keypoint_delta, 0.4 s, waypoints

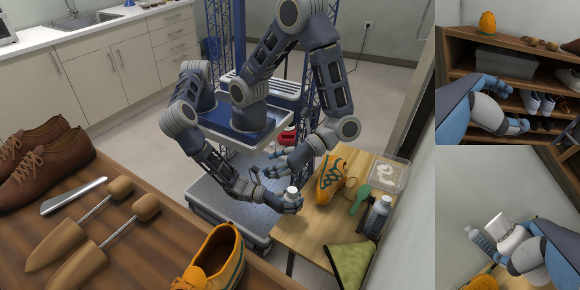R 209 690 580, 99 -6 11, 11 0 -99, 8, tips 13 28 102, 20 52 102, 4 46 101, -10 50 101. L 101 508 554, -83 47 29, 33 0 94, 50, tips 13 -8 105, 20 -70 105, 5 -71 105, -8 -34 56. Camera 787, -5 61 79, 100 9 0

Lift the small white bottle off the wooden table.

R459444465484500546491500564t505534481i497479491m500496498r501493498 L501514497500487511493488504t500500500i500500500m500500500r500500500
